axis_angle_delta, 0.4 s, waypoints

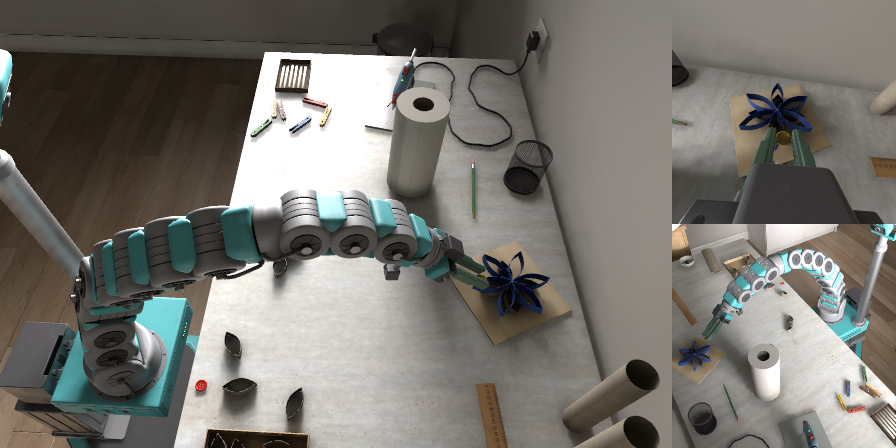R 810 75 112, 77 6 -64, 8 -100 0, 21. Camera 568 -392 895, -3 59 -81, 100 5 0

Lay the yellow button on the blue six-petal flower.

position: 6.2 1.9 -0.8; rotation: -0.30 -0.89 -0.34 0.7; gripper: 1.9
